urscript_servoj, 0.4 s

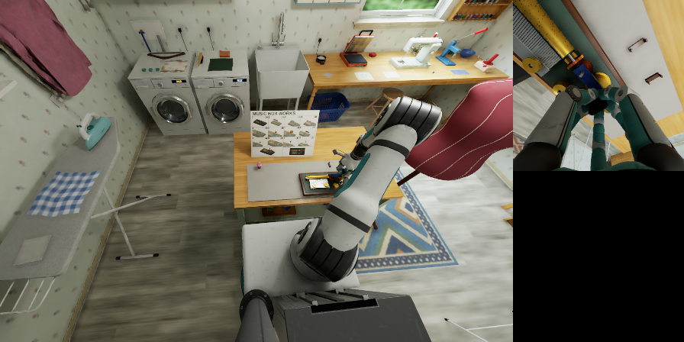R joints 41 53 92 0 35 50, 486 -362 101, 0 0 -100, -3 -100 0, 12, tips 0 -14 147, 13 -4 146, 8 12 146, -8 12 147, -14 -5 146. Torso joints 889. Base. Camera 3 193 941, 53 -5 -84, -9 -100 1
servoj([0.7126, 0.9282, 1.6057, 0.0058, 0.6174, 0.8811])
rq_move(235)
set_thumb([0.000, -0.014, 0.147])
set_index([0.013, -0.004, 0.146])
set_middle([0.008, 0.012, 0.146])
set_ring([-0.008, 0.012, 0.147])
set_little([-0.014, -0.005, 0.146])
set_torso([0.889])
set_base([0.000, 0.000, 0.0000])

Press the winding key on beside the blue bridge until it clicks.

servoj([0.7125, 0.9307, 1.6073, 0.0067, 0.6144, 0.8810])
rq_move(254)
set_thumb([0.000, -0.002, 0.140])
set_index([0.002, 0.001, 0.139])
set_middle([0.000, -0.001, 0.137])
set_ring([0.000, -0.003, 0.138])
set_little([-0.001, 0.000, 0.137])
set_base([0.000, 0.000, 0.0003])
